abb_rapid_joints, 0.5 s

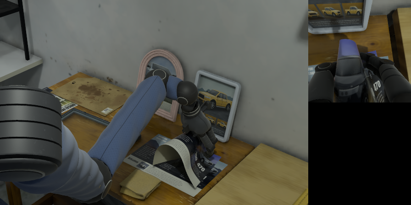R joints 39 7 31 70 84 -66 25, 816 -710 8, 18 -30 -94, -81 -59 3, 17, tips 0 -22 173, 15 4 174, -15 29 176. Torso joints 765. Camera -600 -374 1064, 85 -10 -52, -11 -99 1
MoveAbsJ [39.3,7.1,31.3,69.5,84.0,-66.2,24.7], vmax, fine, tool0;
g_MoveTo 16.6;
Set_thumb [0.0,-22.5,173.2];
Set_index [15.2,4.2,174.4];
Set_middle [-15.2,29.1,176.1];
Set_torso [764.9];

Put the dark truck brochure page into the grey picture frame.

MoveAbsJ [40.4,6.3,32.7,69.6,84.7,-64.6,22.9], vmax, fine, tool0;
g_MoveTo 13.3;
Set_thumb [0.0,-22.7,174.6];
Set_index [15.2,0.2,176.2];
Set_middle [-15.2,26.4,176.9];
